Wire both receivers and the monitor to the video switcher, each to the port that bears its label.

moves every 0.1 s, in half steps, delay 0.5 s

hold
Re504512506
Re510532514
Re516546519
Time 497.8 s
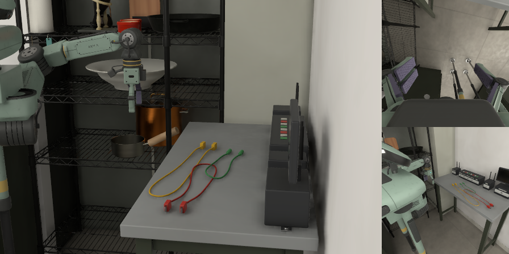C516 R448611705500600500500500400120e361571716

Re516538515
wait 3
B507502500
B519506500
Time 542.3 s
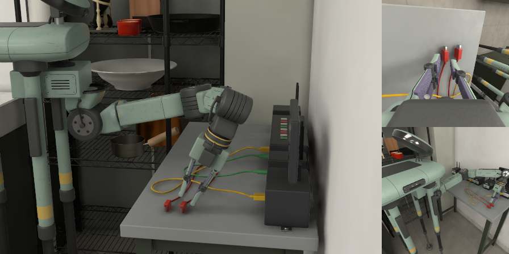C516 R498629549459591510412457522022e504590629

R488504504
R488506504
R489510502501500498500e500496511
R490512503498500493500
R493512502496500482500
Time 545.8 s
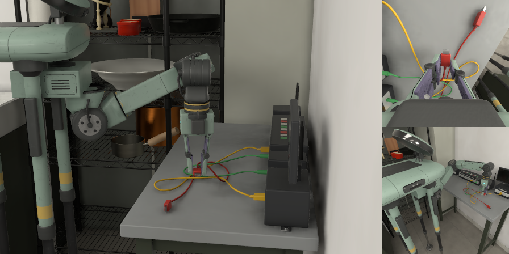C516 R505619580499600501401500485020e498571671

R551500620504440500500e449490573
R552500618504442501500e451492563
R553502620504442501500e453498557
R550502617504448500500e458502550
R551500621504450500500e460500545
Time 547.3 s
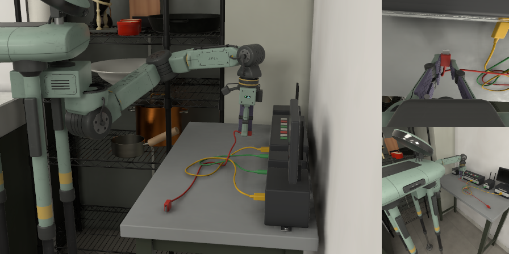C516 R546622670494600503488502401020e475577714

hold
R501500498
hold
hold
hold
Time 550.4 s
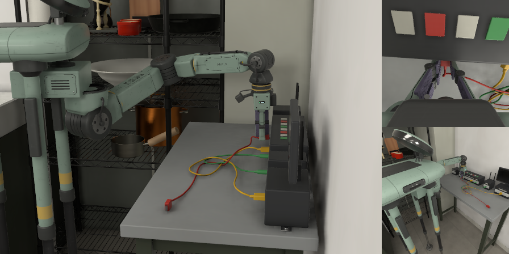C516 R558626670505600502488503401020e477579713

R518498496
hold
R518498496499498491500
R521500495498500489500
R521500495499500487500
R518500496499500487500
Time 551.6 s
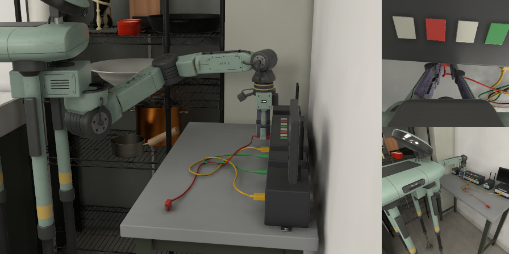C516 R559626670503600502488502401020e479578711

hold
R521500495500500489500
hold
hold
R521498495500500496500
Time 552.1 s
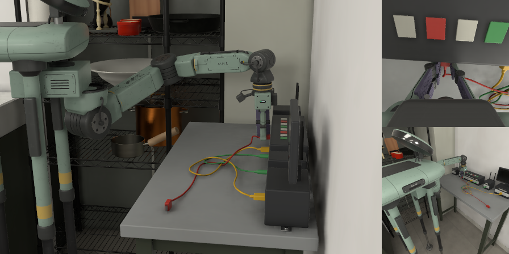C516 R559626670506600502488503401020e478579713

R521496495500500500500
R521496495501500503500
R519496494501500503500
R519498494500500500500
R519498494501500498500
hold
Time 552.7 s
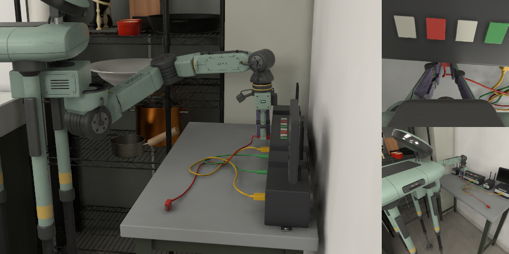C516 R559626670504600502488503401020e479578711

hold
R518500496497498490500
hold
R518500496498498489500
hold
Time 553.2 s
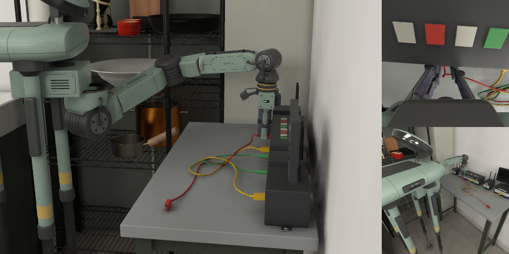C516 R559625670497600504488504401020e482578708

hold
R507500498500498496500
R498500499501498498500e492492504
R496500500e492492504
Re495496502
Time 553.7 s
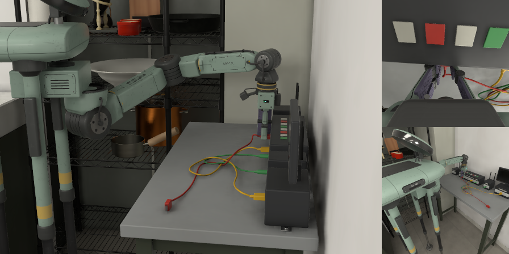C516 R559625670499600504487504401020e481578709

hold
hold
R496498499499500502513
hold
hold
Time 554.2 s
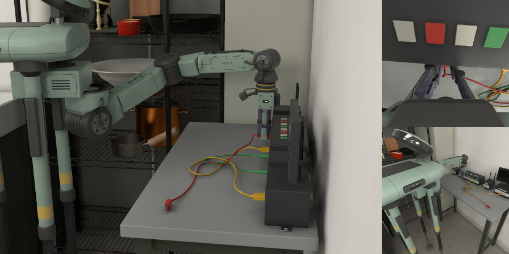C516 R559626670500600504488504401020e480578709

hold
hold
hold
R496482500
R487464500
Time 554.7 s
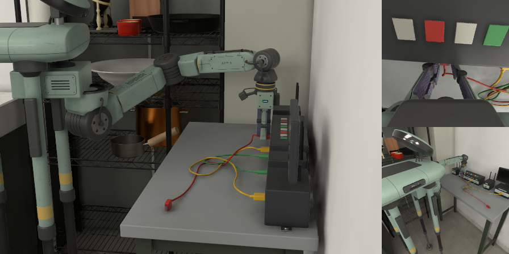C516 R559625670499600504488504401033e480578709

R470456484500502500500
R454466463499506502489e481474506
R441480429496518505500e489480500
R437492401493530508500e505492491
R438500387492540510500e522506481
R436502380491546514500e532508471
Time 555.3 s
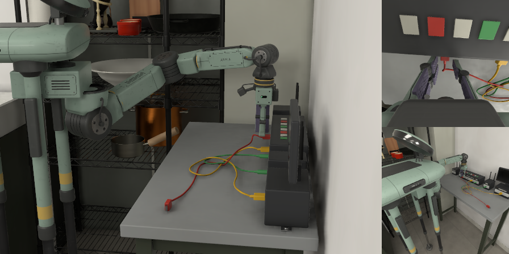C516 R556620669499600504488504401033e479575710

R436502380490552515500e539512463
R437502382490554515500e544516457
R437504382487558517500e549522448
R437504382487562517500e550520440
R437502382487562517500
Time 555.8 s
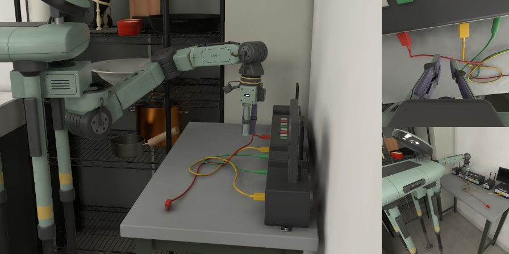C516 R540617645493600500461497408022e480573707

R437502384487560517500
R437502384487560517500e549524414
R438504387487560517500e545520404
R437502384488558515500e539518395
R437502382488556515500e526496392
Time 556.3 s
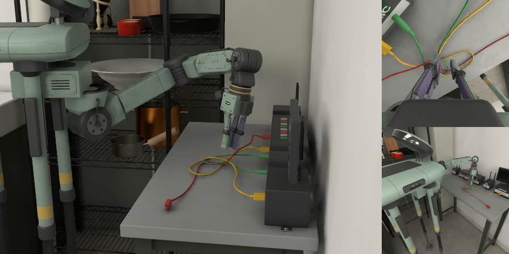C516 R523618615478598498422481441022e493578692

R438502385491550514500e517494391
R438502385491546512500e513504385
R438512387491538512500e509518386
R440520392493532508500e501522394
R452528412494518504500e498520414
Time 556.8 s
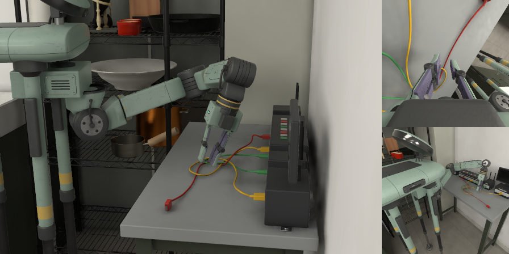C516 R507618585465593504407465490022e503581667

R467528434e496514443
R481524461
R489514479
R495506490
R500502496
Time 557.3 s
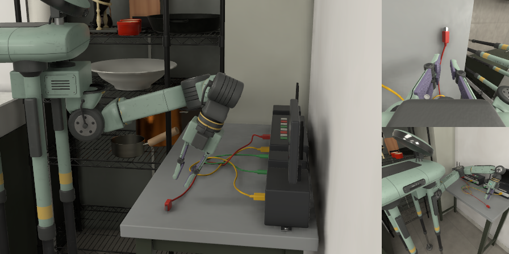C516 R491622557459591511412458522022e505585638

R500502500500500500500
hold
R500500500
hold
hold
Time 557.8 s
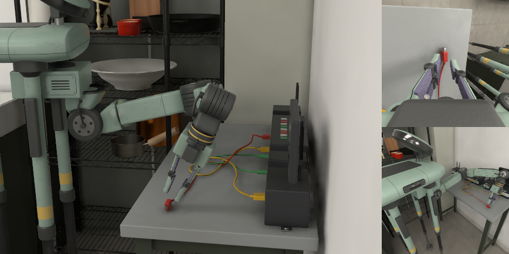C516 R488625551459591510412458522022e504586633

hold
R500512504500498500500
R502524507500496500500
R502526505
R501520503
R500512500
R498506499
R493502502
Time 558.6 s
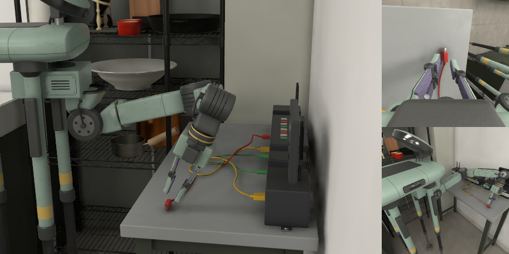C516 R488627551459591510412458521022e505588634

R489502502
R488504504
R489506502
R489508502499500497500e500494504
R489510502498500493500
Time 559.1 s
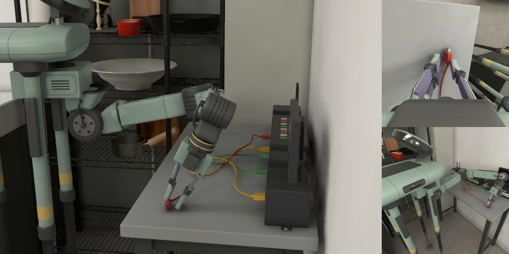C516 R488631552459591510412458521022e505589635

R490510503496500482500
R493510502494500470500
R493504502491500462500
R493504502491500462500e489454519
R493504502491500462500
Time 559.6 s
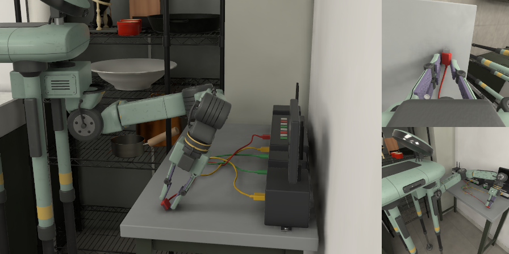C516 R485631552459591509412458521022e505588636

R495506502492500465500e492472510
R496502500494500476500e501500503
R500502500499500491478e505514498
hold
hold
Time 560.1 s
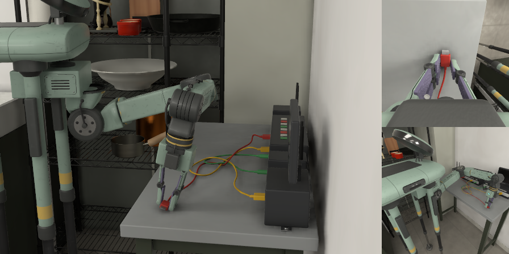C516 R483633553486599503404486523022e503579641

hold
hold
hold
hold
hold
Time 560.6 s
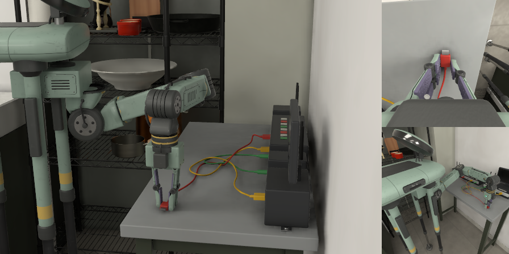C516 R483634553500600500403500523021e503580641

R500466504
R504434512500498500500
R518422543498492499500
R531440576500484500500
R544464604500478500500e494486607
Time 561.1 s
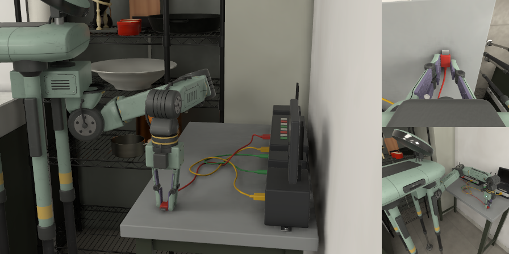C516 R482634553500600500403500523020e503580641

R548486616502474501500e489496620
R548500618502470501500e483504620
R549502619502468501500e477508619
R549500619502466501500e469510617
R549502619502464501500e460510611
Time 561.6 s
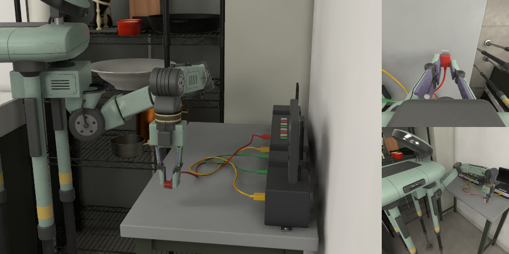C516 R487620564500600499401501516020e502575655

R551502621501460498500e453514608
R551500621501458498500e447512602
R549500621501458498500e442510592
R551500621502456501500e441512584
R550500617502456501500e441508572
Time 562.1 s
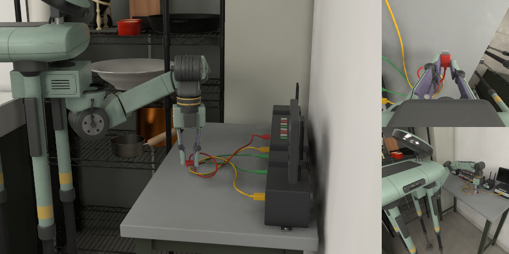C516 R500619594500600499401500488020e495577686

R551500620503456499500e439508567
R549500619501456498500e440508559
R548500618501458498500e445510550
R549500619501458498500e448504542
R549500619503460499500e443478532
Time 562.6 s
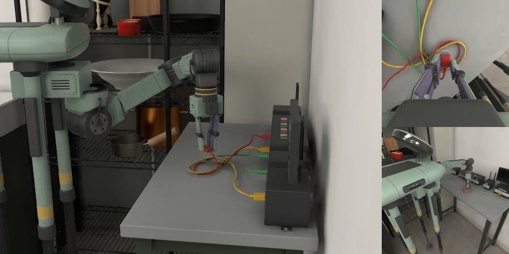C516 R513619626501600499412501452020e481580710

R549500619503460499500e447472523
R551500621501460498500e459484519
R550500617501464498500e473502515
R551500620501466498500e483504511
R549500619501470498500e492502505
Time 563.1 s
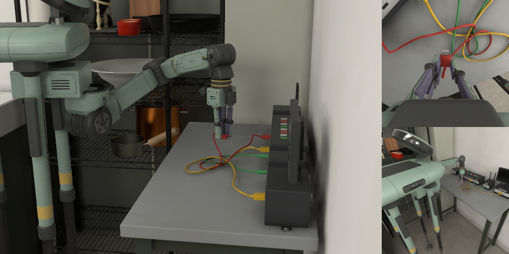C516 R526619656502600500437501423020e466581723

R549500619501472498500e499506504
R551500620503476499500e510506497
R551504615503482499500e520506493
R555514608503490499500e531510486
R562526598e544520480
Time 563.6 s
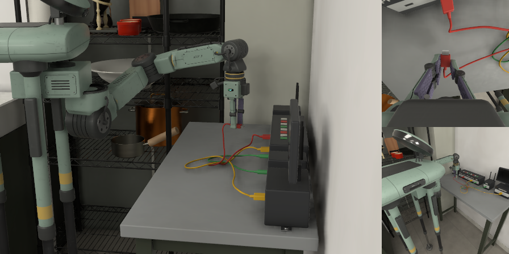C516 R539619687502600500466501406020e459580727

R565532561e555520472
R563528526e556514465
R550518504
R529510496
R515502495
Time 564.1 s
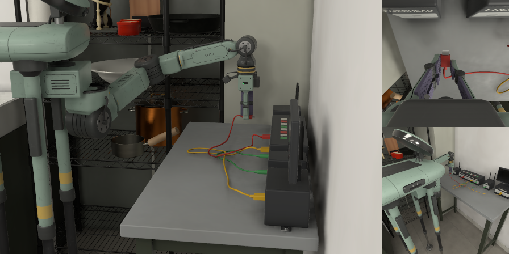C516 R552621718502600501482501402020e465583724

R508500496
hold
hold
hold
R501500498
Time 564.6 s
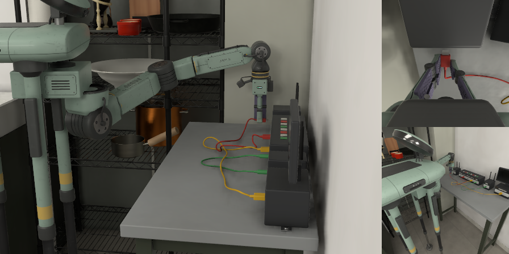C516 R564626724502600502482502402020e475585718

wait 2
R505500498501498498500
R510500495503496497500
R515500495503496497500
R514500497
R513500499
R515500499499500497500
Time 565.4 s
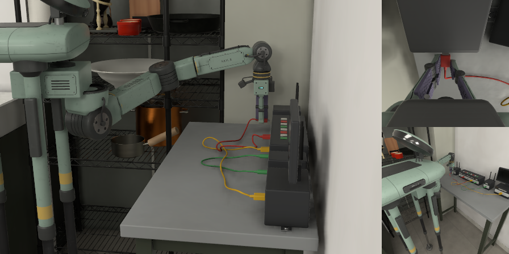C516 R564626723502600502482502402020e475585717

R511500498
R510500497
hold
hold
R517500496500500496500
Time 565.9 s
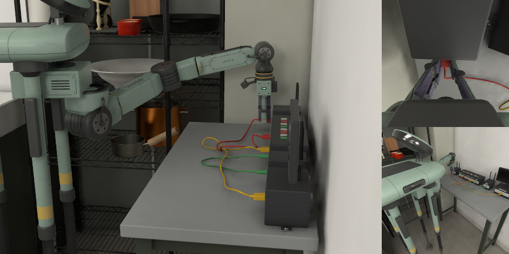C516 R567626723503600503484504401020e478585715

R523500496500500494500
R521500495
hold
hold
R517500496499500491500
R519500494498500489500
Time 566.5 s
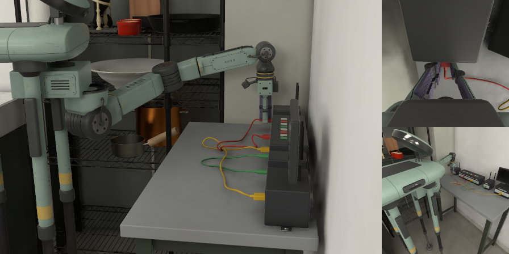C516 R569626722504600503484504401020e479586714

R519500494498500493500
R519498494499500497500
hold
hold
hold
R508500496501500496500
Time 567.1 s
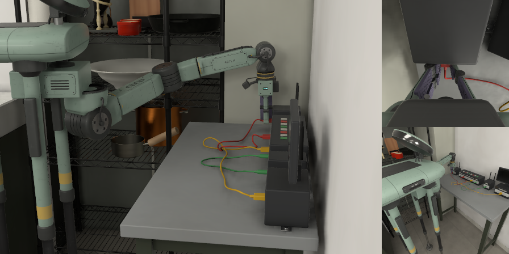C516 R569626723505600503484503401020e479586715

R498500499501500498500
R496500499500500500500
R496500499
hold
hold
R496500499500500500513
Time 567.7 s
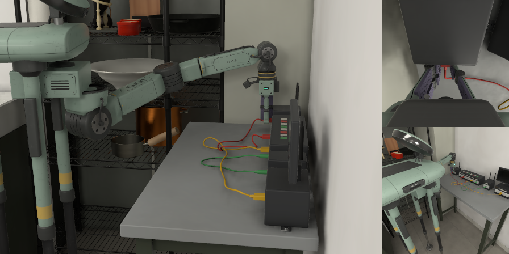C516 R569625722503600503484504401020e479586714

hold
hold
hold
hold
hold
hold
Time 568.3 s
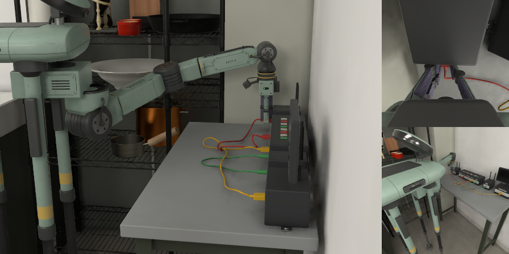C516 R568626722503600504484504401022e479586715

hold
R496482500
R489462502500500500527e494476498
R473448505e480466507
R459446508
R441450510
R429452514
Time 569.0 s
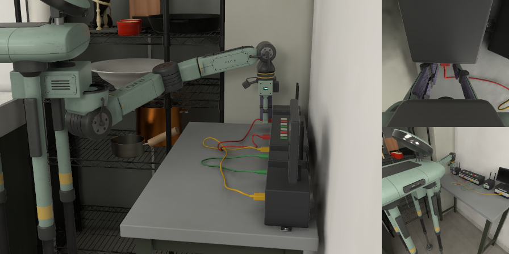C516 R568625722503600503484504401033e478585715

R420458515
R422460514e430476533
R436468512
R452476510
R473490505
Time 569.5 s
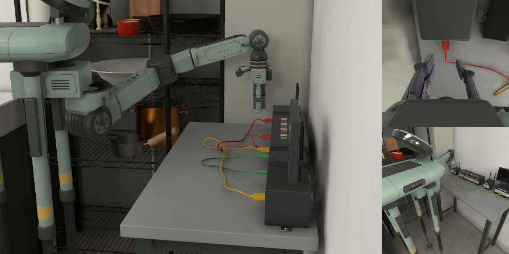C516 R558613724504600504484504401058e468578721

hold
hold
hold
hold
hold
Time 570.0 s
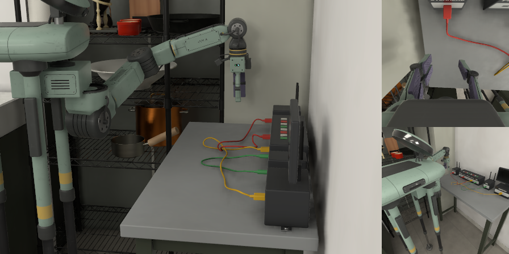C516 R541604727504600504484504401060e454574727

hold
hold
hold
hold
hold
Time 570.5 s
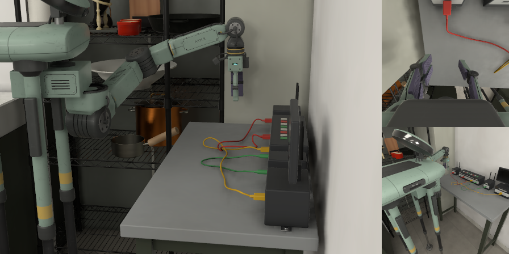C516 R541604727503600503484504401060e454574727

hold
hold
hold
hold
hold
